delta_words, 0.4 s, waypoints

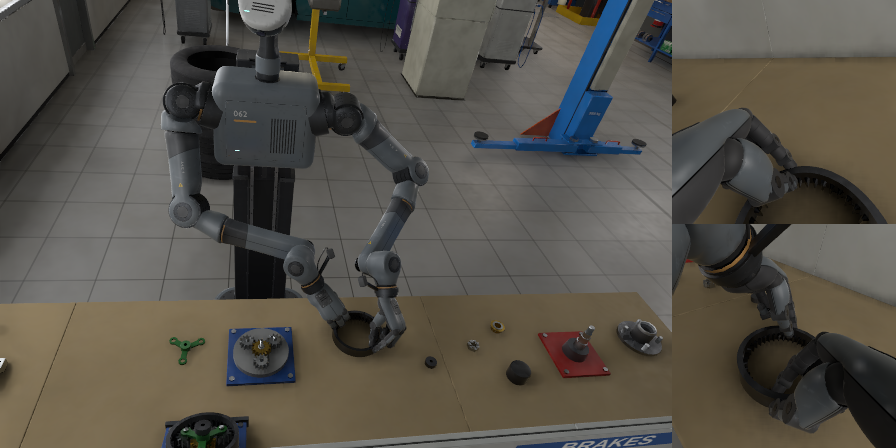R 144 1010 857, 36 89 27, 52 5 -85, 0, tips 17 34 124, 24 52 123, 6 44 71, -13 40 64. L 237 1006 766, -35 90 -28, -71 -6 70, 0, tips 16 -37 123, 24 -54 126, 6 -44 71, -13 -40 63. Base. Camera 1034, 8 62 78, 99 -13 0

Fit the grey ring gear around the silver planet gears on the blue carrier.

R left 1 up 3 near 1 tipaway 0t501513496i499491496m500500496r500501496 L up 5 tipaway 0t503476490i498525487m500500495r500500495 B500500500
